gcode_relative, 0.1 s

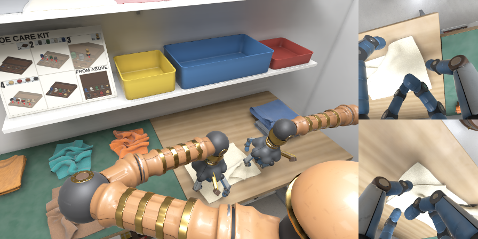R 562 -79 76, 28 3 -96, 0 100 3, 39, tips 0 -29 179, -21 0 142, 0 29 179, -72 0 179. L 531 198 112, 21 -3 -98, -53 84 -14, 50, tips 0 35 179, 97 0 179, 0 -35 179, 21 0 143. Base. Camera 19 506 920, 72 -27 -64, -35 -94 1

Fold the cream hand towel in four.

T1 G91 G1 X0.0 Y0.0 Z0.0 A0.0 B0.0 C0.0 S39.4
T2 G91 G1 X0.6 Y-1.0 Z-1.0 A0.9 B-0.2 C-3.4 S49.9
